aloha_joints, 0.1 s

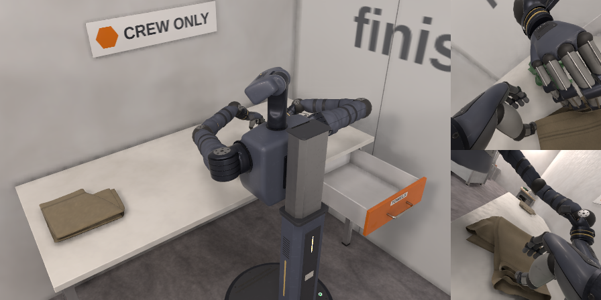R joints 42 86 -54 112 139 -56 -78, 399 -271 886, 5 34 -94, 14 93 34, 42, tips 15 19 125, 21 75 126, 4 75 126, -13 76 121, -28 78 109. L joints 80 -14 -85 52 100 -45 -31, 528 -288 884, 2 -21 -98, -7 97 -21, 44, tips 15 -17 124, 21 -76 125, 4 -76 125, -13 -77 121, -28 -79 109. Torso joints 609. Base. Camera -930 855 1877, 72 -46 -51, -56 -83 -4
[1.399, -0.236, -1.480, 0.902, 1.751, -0.782, -0.534, 0.45, 0.015, -0.017, 0.124, 0.021, -0.076, 0.125, 0.004, -0.076, 0.125, -0.013, -0.077, 0.121, -0.028, -0.079, 0.109, 0.740, 1.497, -0.946, 1.962, 2.428, -0.973, -1.367, 0.43, 0.015, 0.019, 0.125, 0.021, 0.075, 0.126, 0.004, 0.075, 0.126, -0.013, 0.076, 0.121, -0.028, 0.078, 0.109, 0.609, 0.000, 0.000, 0.000]

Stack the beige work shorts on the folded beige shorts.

[1.436, -0.204, -1.484, 0.963, 1.730, -0.793, -0.452, 0.50, 0.015, -0.015, 0.124, 0.021, -0.078, 0.125, 0.004, -0.078, 0.125, -0.013, -0.079, 0.121, -0.028, -0.081, 0.109, 0.774, 1.539, -0.924, 2.035, 2.351, -0.948, -1.216, 0.49, 0.015, 0.016, 0.125, 0.021, 0.078, 0.126, 0.004, 0.078, 0.126, -0.013, 0.078, 0.121, -0.028, 0.081, 0.109, 0.609, 0.000, 0.000, 0.000]
